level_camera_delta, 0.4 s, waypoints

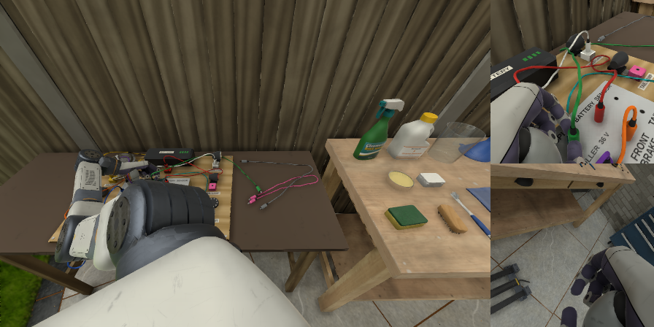R 538 357 -304, 0 100 0, 85 0 52, 6, tips 18 32 106, 18 62 108, 7 44 74, -10 40 66, -22 39 59. L -368 584 501, 51 82 -25, -52 6 -85, 1, tips 19 -35 107, 18 -58 108, 7 -45 63, -10 -43 56, -22 -42 51. Base. Head 58 43. Camera 1448, 0 69 73, 100 0 0

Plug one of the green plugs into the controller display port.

R499500501500500500501t500500500i500500500m500500500r500500500l500500500 L500505499500492499499t502478486i505521485m500500500r500500500l501501501 B500500500 E499500
